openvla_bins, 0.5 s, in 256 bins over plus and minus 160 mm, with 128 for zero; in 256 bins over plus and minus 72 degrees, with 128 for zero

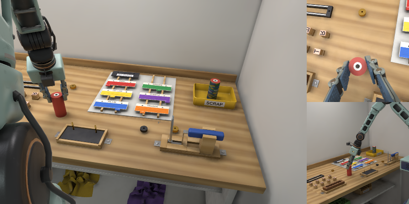R -346 -22 796, -17 52 84, 95 -16 29, 39. Base. Camera 541, 4 -81 -58

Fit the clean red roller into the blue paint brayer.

129 93 103 128 128 128 52 128 128 128
